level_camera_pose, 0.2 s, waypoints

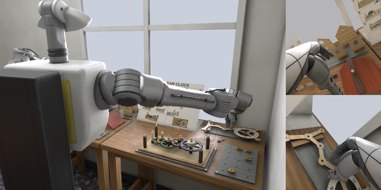R 507 571 1202, 0 100 0, 7 0 100, 27, tips 15 29 134, 25 72 135, 6 73 135, -11 44 71. L -284 417 1386, 0 100 0, -33 0 -94, 104, tips 9 10 133, 25 -112 135, 7 -113 135, -11 -113 131. Base. Camera 607, -1 29 96, 100 2 0
R627643550500600500507500600027t500500500i500500500m500500500r500500500 L429604596500600500467500406104t500500500i500500500m500500500r500500500 B500500500

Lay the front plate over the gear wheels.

R627646550500600500507500600028
